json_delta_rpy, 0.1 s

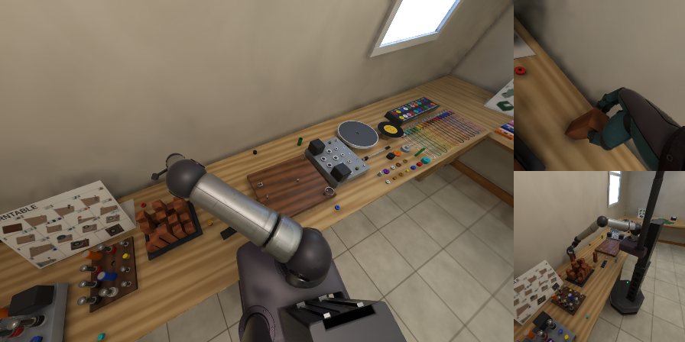R 625 446 140, 0 0 -100, 85 52 0, 35, tips 16 19 124, 24 69 126, 6 68 126, -9 40 60, -20 39 55. Base. Camera 14 140 926, 56 -13 -82, -23 -97 0

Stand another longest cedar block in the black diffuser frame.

{"arm": {"position": {"x": 0.1, "y": 0.1, "z": 9.4}, "grip": 0.21}}
